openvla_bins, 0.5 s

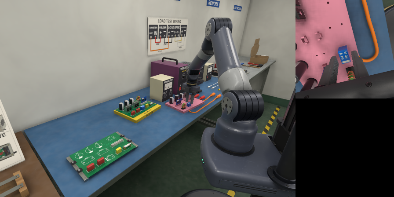R 289 19 1162, -1 91 41, 66 31 -69, 30. Base. Camera 540, 1 -91 -41

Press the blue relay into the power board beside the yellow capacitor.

128 141 134 128 128 128 69 128 128 128
